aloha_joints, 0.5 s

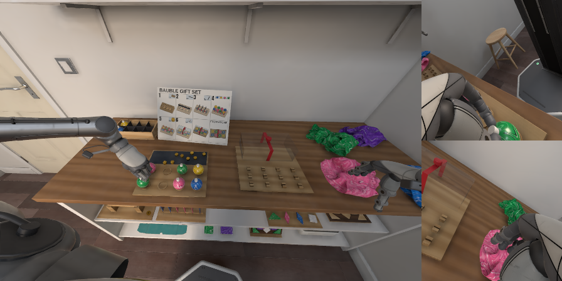R joints 52 108 -59 125 -106 45 -134, 478 -400 958, 0 0 -100, 100 0 0, 104, tips 9 -10 133, 25 112 135, 6 113 135, -11 113 131. L joints 40 99 -56 127 128 -57 -80, 386 380 862, 0 0 -100, 22 98 0, 2, tips 17 -36 122, 19 -63 125, 7 -47 80, -11 -43 71. Torso joints 667. Base. Head 14 42. Camera 135 20 1372, 72 18 -67, 24 -97 0
[0.690, 1.736, -0.978, 2.219, 2.228, -0.988, -1.402, 0.02, 0.017, -0.036, 0.122, 0.019, -0.063, 0.125, 0.007, -0.047, 0.080, -0.011, -0.043, 0.071, 0.900, 1.878, -1.025, 2.175, -1.847, 0.787, -2.344, 1.00, 0.009, -0.010, 0.133, 0.025, 0.112, 0.135, 0.006, 0.113, 0.135, -0.011, 0.113, 0.131, 0.667, 0.000, 0.000, 0.000, 0.244, 0.733]

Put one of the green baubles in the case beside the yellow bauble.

[0.716, 1.878, -0.926, 2.248, 2.331, -0.881, -1.212, 0.00, 0.019, -0.047, 0.119, 0.020, -0.055, 0.120, 0.007, -0.047, 0.074, -0.011, -0.043, 0.066, 0.901, 1.878, -1.024, 2.175, -1.847, 0.788, -2.344, 1.00, 0.009, -0.010, 0.133, 0.025, 0.112, 0.135, 0.007, 0.113, 0.135, -0.011, 0.113, 0.131, 0.667, 0.000, 0.000, 0.000, 0.244, 0.733]
